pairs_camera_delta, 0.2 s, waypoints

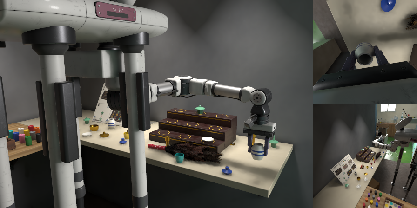R 413 190 1063, 2 98 21, -82 -10 57, 51. Base. Camera 485, -2 -98 -20

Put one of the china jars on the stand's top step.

position x=-5 y=-46 z=+27 rotation rx=+0.0 ry=-0.1 rz=+0.2 grip=-10 | base forward=+0 left=+0 turn_left=+0.0
